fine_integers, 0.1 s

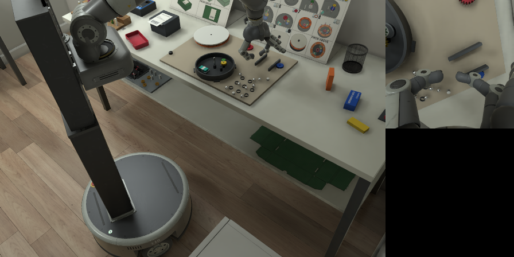R 726 -44 912, 8 -1 -100, 99 -13 8, 23, tips 0 -25 158, 30 124 157, 0 22 160, -30 117 164. Base. Camera -29 -1152 1847, 24 65 -72, 90 -43 -9
72632,-4448,91182,23198,20268,823,2349,0,-2474,15762,3034,12440,15698,0,2205,15990,-3034,11695,16363,0,0,0

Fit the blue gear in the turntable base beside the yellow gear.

77175,-6981,90668,20204,23157,1143,2307,0,-2499,15775,3034,12451,15687,0,2217,15982,-3034,12137,15950,-3,0,-1
